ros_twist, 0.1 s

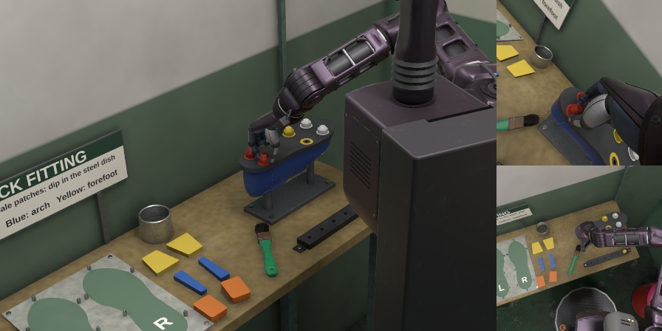R 470 80 161, -1 0 -100, 82 57 -1, 8, tips 13 25 105, 13 55 105, 6 37 54, -8 34 49, -18 34 44. Base. Camera -838 569 959, 82 -28 -50, -35 -93 -5

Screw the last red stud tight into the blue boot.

twist: {linear: {x: -0.003, y: 0.001, z: 0.002}, angular: {x: 0.00, y: 0.03, z: -1.98}}
gripper: {position: 0.000}
thumb: {thumb_x: 0.000, thumb_y: 0.000, thumb_z: 0.000}
index: {index_x: 0.000, index_y: 0.000, index_z: 0.000}
middle: {middle_x: 0.000, middle_y: 0.000, middle_z: 0.000}
ring: {ring_x: 0.000, ring_y: 0.000, ring_z: 0.000}
little: {little_x: 0.000, little_y: 0.000, little_z: 0.000}
cmd_vel: {linear: {x: 0.000, y: 0.000}, angular: {z: 0.00}}
